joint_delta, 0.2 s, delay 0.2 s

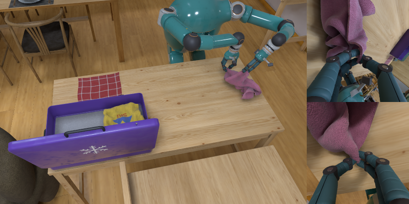R joints 130 24 -85 100 -82 81 24, 381 107 24, 0 -2 -100, -20 -98 2, 0, tips 0 -9 146, 12 5 148, -12 4 147. L joints 80 77 -31 112 -71 73 -11, 504 147 114, 8 -61 -78, 42 -69 59, 0, tips 0 8 146, 12 -4 146, -12 -4 147. Torso joints 332. Base. Camera 1362 -614 1097, -60 14 -79, 22 98 1

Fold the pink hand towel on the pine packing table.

R518540535529524525412500t500533478i500472483m500476485 L545501486494502529606501t500468479i500524486m500526485 B500500500
